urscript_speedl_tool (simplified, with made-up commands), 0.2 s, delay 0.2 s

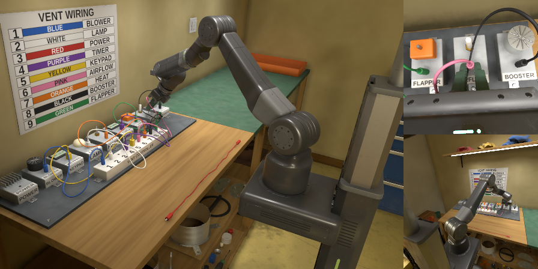R -201 604 1516, -52 82 26, 44 0 90, 12. Base. Camera 695, 3 43 90, 100 -7 0

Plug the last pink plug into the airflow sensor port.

speedl(in_tool([-0.013, 0.001, 0.013, 0.00, -0.06, 0.00]), a=5)
rq_move(255)
set_base([0.000, 0.000, 0.00])
